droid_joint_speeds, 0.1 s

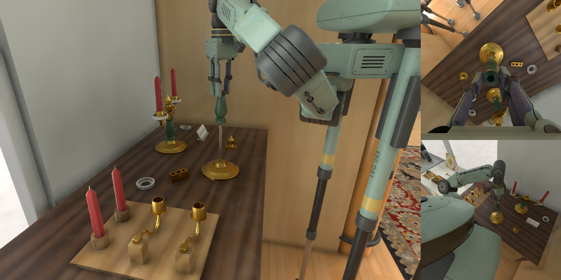R joints -58 111 51 121 -130 -108 -25, 525 -57 294, 0 -1 -100, 79 61 -1, 32. Torso joints 613. Base. Camera 567 716 440, -1 -92 -38, -100 1 0

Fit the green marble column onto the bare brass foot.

[-0.01, -0.04, 0.03, 0.06, 0.03, 0.03, -0.01, 0.81, 0.000, 0.000, 0.000, 0.00]
